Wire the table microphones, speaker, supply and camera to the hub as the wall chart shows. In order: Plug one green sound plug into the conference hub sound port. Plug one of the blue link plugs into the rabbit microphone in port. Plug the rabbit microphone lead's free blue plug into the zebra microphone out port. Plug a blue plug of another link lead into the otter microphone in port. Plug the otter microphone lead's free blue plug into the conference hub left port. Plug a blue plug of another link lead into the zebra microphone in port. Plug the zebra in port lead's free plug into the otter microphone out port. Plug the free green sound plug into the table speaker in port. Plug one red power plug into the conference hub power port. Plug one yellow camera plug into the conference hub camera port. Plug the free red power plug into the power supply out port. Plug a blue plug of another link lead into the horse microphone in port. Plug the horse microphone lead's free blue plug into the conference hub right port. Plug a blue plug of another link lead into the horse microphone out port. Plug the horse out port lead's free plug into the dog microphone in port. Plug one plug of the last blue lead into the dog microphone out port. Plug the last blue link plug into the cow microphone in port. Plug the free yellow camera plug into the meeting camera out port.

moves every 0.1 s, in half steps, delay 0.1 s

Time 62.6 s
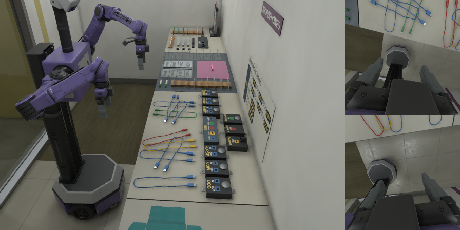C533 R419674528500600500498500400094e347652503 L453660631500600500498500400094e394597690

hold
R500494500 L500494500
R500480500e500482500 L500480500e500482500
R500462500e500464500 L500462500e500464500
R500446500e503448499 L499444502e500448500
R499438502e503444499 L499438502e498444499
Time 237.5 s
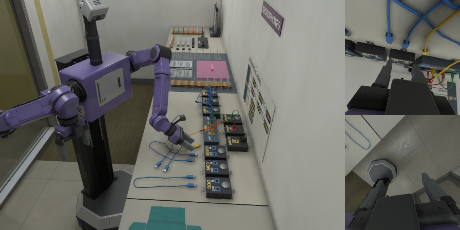C533 R407670451500600500447500415094e332649467 L523723524576564497504500600050e483625582

hold
L502500501500500500500
hold
L501514503500498500484
L501536503500496500500e505528489
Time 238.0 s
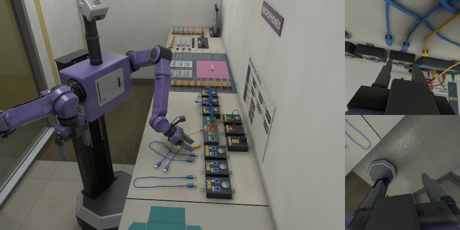C533 R407670451500600500447500415094e332649467 L523724524577564497504500600050e483626581

L499554502e517550489
L499560502e522558493
L500552500e516550494
L501540503
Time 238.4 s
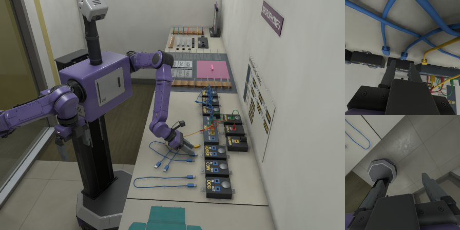C533 R407670451500600500447500415094e332649467 L523733525576564498502500600034e486634580

L500524500
hold
hold
hold
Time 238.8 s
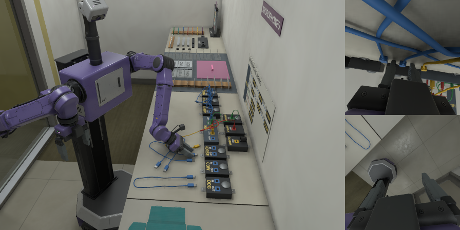C533 R407670451500600500447500415094e332649467 L523736525577564498502500600034e486636579

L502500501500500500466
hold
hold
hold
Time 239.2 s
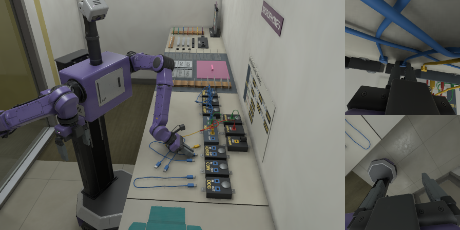C533 R407670451500600500447500415094e332649467 L523736525577564498502500600015e486636579

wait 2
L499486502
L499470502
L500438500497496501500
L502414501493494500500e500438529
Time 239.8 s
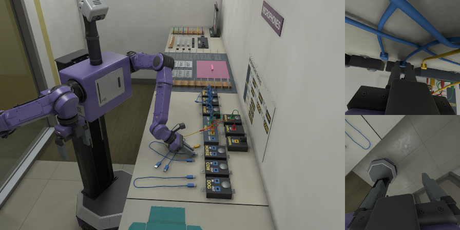C533 R407670451500600500447500415094e332649467 L523732525576564498502500600015e486633580

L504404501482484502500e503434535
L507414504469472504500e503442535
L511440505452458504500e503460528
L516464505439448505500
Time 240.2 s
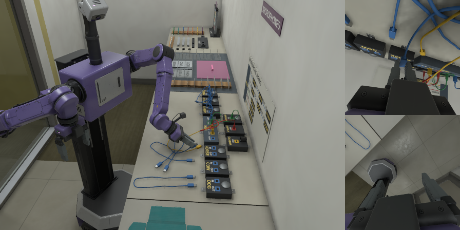C533 R407670452500600500447500415094e332649467 L524718525576565498489516598008e486623586

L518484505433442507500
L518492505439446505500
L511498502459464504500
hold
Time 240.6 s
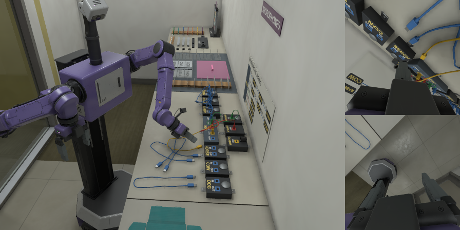C533 R407670451500600500447500415094e332649467 L527716526574567498461546580000e486621588

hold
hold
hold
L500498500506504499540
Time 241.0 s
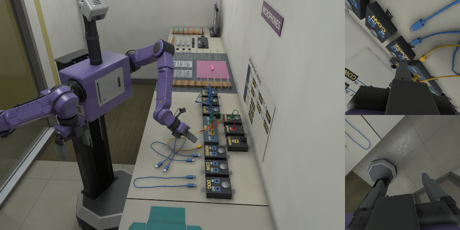C533 R407670451500600500447500415094e332649467 L527716526574567498459548577000e486621588

L499498497513512499540
L501494496525524498534
L500492493539536495500
L499494490550544492500
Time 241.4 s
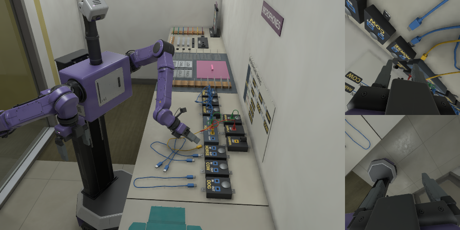C533 R407670451500600500447500415094e332649467 L527715525575567498468539587049e486621588

L500500488558550492500e499512490
L500522488555548493500e504528483
L502542489548542493500e506538480
L500554493535530494500e503542478
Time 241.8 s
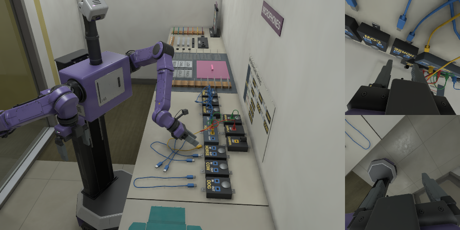C533 R407670451500600500447500415094e332649467 L527717523577564498495510599049e486624585

L501546496521518497500
L498530499511510498500
hold
hold
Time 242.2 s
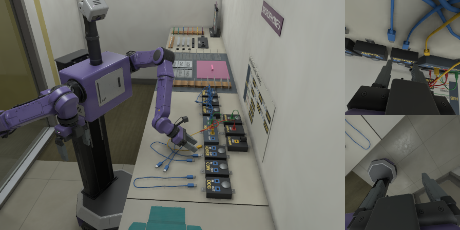C533 R407670451500600500447500415094e332649467 L527724523578563497504500600049e486629583

hold
hold
L502524501499498502485
L502548501499496502500
L502562501
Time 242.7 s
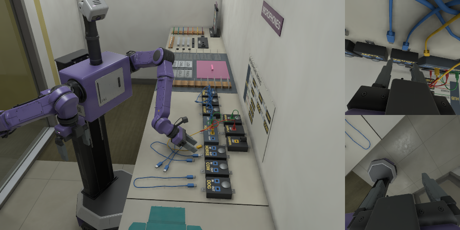C533 R407670451500600500447500415094e332649467 L527725523577563497503500600034e486631582

L502558501
L500544500
L500532500e504528493
hold
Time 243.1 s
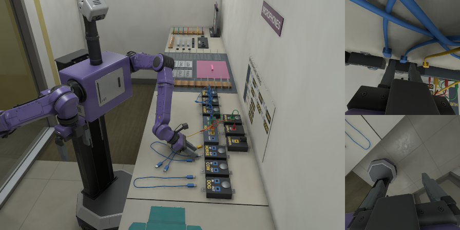C533 R407670451500600500447500415094e332649467 L527734523577563498502500600034e486637579

L500508500
hold
hold
L500500500500500500466
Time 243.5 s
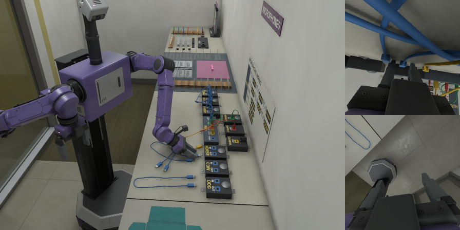C533 R407670451500600500447500415094e332649467 L527736523577563498502500600034e487638579

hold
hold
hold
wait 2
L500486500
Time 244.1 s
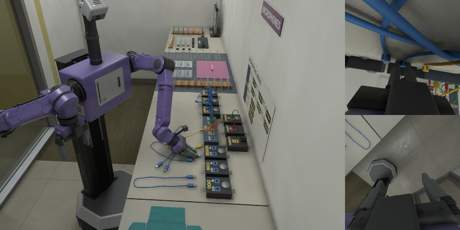C533 R407670451500600500447500415094e332649467 L527736523577563498502500600015e487638579

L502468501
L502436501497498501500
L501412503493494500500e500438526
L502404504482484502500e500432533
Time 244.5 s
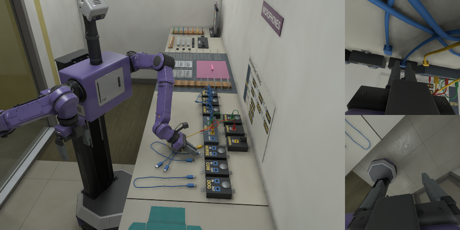C533 R407670451500600500447500415094e332649467 L527728523577563498501502600015e486631581

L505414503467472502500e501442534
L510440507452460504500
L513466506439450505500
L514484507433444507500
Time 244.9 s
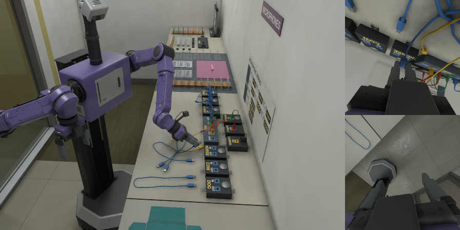C533 R407670451500600500447500415094e332649467 L528716524576565498482525595015e487623586

L514492507431440507500
L513496509430438509500e507492512
L513498509430438509500e508494513
L513498509430436509500e508496513
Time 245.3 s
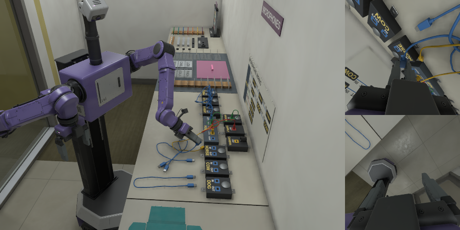C533 R407670451500600500447500415094e332649467 L531715525574567497451557566015e487621588

L513498509431436507500e505494510
L513496506431436507500e503494509
L513496506431436507500e503492509
L513496506431436507500e503492509
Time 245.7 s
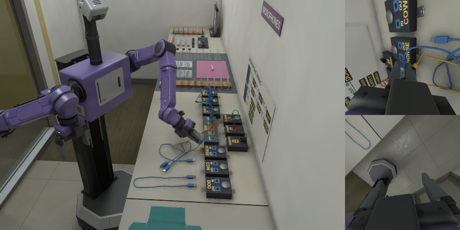C533 R407670451500600500447500415094e332649467 L533715526572569497432571518015e488620590

L513496509432434508500e502492511
L513496509432434508500e502492511
L513496509432434508500e502492511
L513496509432434508500e503492509
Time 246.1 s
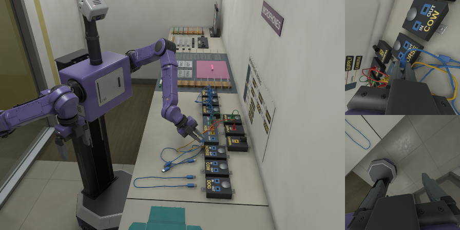C533 R407670451500600500447500415094e332649467 L535714527570571496432565464015e488619591

L513496509434434509500e503494509
L513498509434432509500e502494508
L514498507437432509500e502496508
L517500507437432509500e503498507
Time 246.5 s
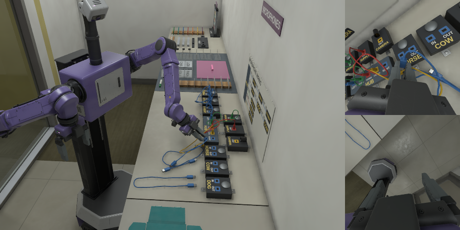C533 R407670452500600500447500415094e332649467 L537714529568573496452539421015e489618593

L524504506437432509500e507502504
L543518504444438509500e513518502
L558532502452448507500e522534500
L561536502468466505500
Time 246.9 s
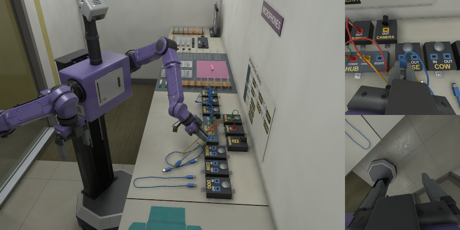C533 R407670452500600500447500415094e332649467 L543716529566575496484508402015e491620593

L549532501482480502500
L529524500
L513520499
L503516499498500499500
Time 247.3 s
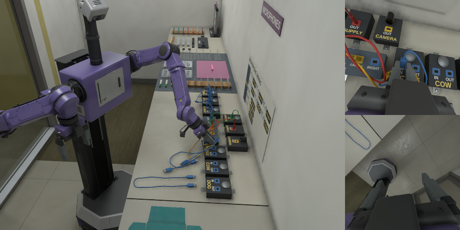C533 R407670451500600500447500415094e332649467 L550721529565576496493500400015e493625592

L500514500
L500514500
L500516500
hold
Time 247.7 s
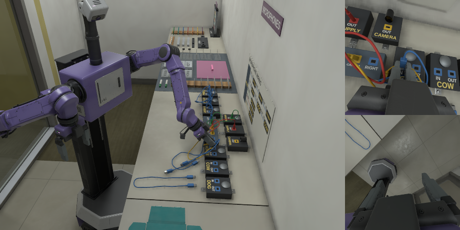C533 R407670451500600500447500415094e332649467 L550724529566575495493500400015e493627592

hold
hold
hold
hold
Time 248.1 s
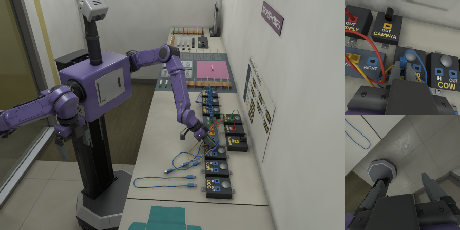C533 R407670451500600500447500415094e332649467 L550724529566575495493500400015e493627591

hold
hold
hold
hold
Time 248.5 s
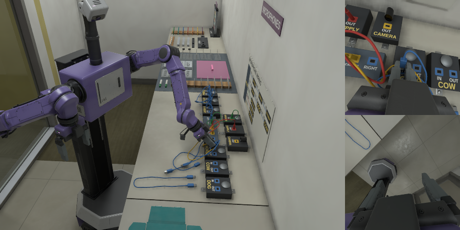C533 R407670451500600500447500415094e332649467 L550724529566575495493500400015e493627591

hold
hold
hold
L502498501493498500500
